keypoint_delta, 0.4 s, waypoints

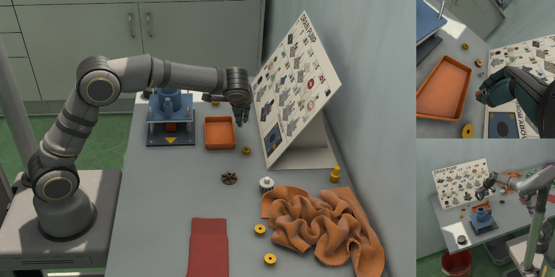R 82 742 985, 0 100 0, 35 0 94, 7, tips 13 29 104, 17 49 105, 3 49 105. Base. Camera 809, -1 63 77, 100 1 0

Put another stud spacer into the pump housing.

R435457573499500509503500491t500509498i500495499m500498499 B500500500
